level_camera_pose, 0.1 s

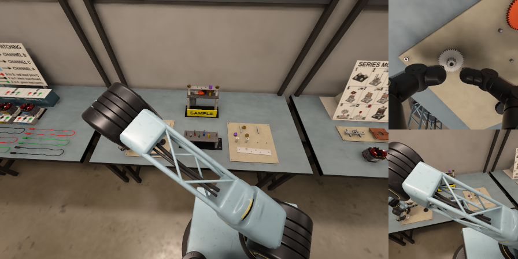R -383 886 504, 5 100 5, 61 -7 79, 16, tips 0 -21 158, 30 122 159, 0 18 160, -30 125 157. Base. Camera 1791, 0 82 57, 100 0 0
R404721376505600505561493579016t500500500i500500500m500500500r500500500 B500500500

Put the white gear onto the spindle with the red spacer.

R404726376504600505561493579015t500502500i500503497m500499500
